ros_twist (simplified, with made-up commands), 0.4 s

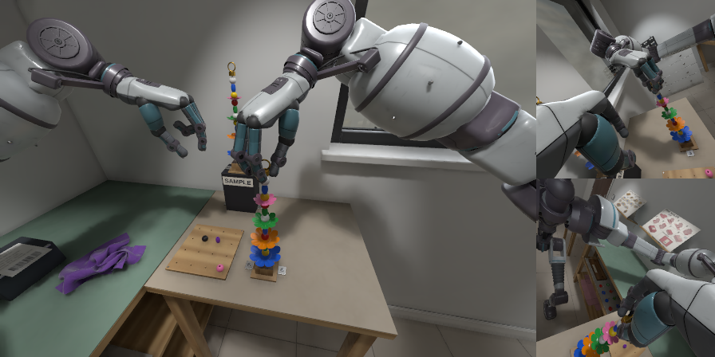R 568 71 1112, -3 5 -100, -65 76 6, 12, tips 21 43 154, 34 74 155, 9 76 154. L 636 267 1122, 10 -26 -96, -33 90 -28, 13, tips 21 -34 153, 23 -82 155, 8 -54 93. Base. Head 10 30. Camera 263 15 1269, 85 15 -50, 17 -99 0

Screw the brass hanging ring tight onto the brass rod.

right_twist: {linear: {x: 0.003, y: 0.002, z: 0.000}, angular: {x: 0.00, y: 0.00, z: 1.07}}
right_gripper: {position: 0.000}
right_thumb: {thumb_x: 0.004, thumb_y: 0.031, thumb_z: -0.013}
right_index: {index_x: -0.003, index_y: -0.015, index_z: -0.006}
right_middle: {middle_x: 0.000, middle_y: -0.015, middle_z: -0.007}
left_twist: {linear: {x: 0.000, y: 0.000, z: 0.000}, angular: {x: 0.00, y: 0.00, z: 0.00}}
left_gripper: {position: 0.014}
left_thumb: {thumb_x: 0.000, thumb_y: 0.000, thumb_z: 0.000}
left_index: {index_x: 0.000, index_y: 0.000, index_z: 0.000}
left_middle: {middle_x: 0.000, middle_y: 0.000, middle_z: 0.000}
cmd_vel: {linear: {x: 0.000, y: 0.000}, angular: {z: 0.000}}
head: {pan: 0.00, tilt: 0.00}
